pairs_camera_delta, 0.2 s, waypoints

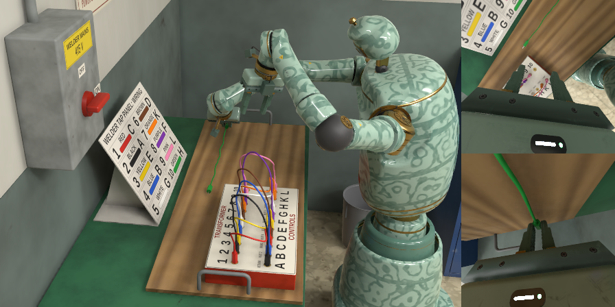R -13 -109 2172, 10 29 95, -99 -7 13, 14. L 65 -125 1677, -25 76 60, 92 -2 40, 52. Base. Camera 993, 1 -88 -48

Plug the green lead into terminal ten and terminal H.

R: position x=+0 y=+0 z=-1 rotation rx=-0.7 ry=-0.1 rz=-0.1 grip=-14 | L: position x=+0 y=+0 z=-1 | base forward=+1 left=-37 turn_left=+0.0
